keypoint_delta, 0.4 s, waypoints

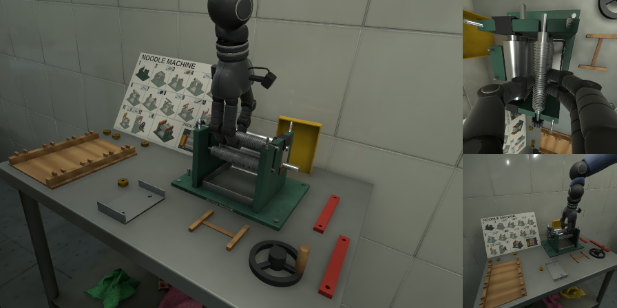R 32 227 606, 14 96 24, -50 28 -82, 20, tips 0 -21 176, 15 22 178, -15 22 178. Camera 1193, 4 42 91, 100 -8 0

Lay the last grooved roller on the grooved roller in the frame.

R501516500492504488507496513t500529486i500474489m500475490
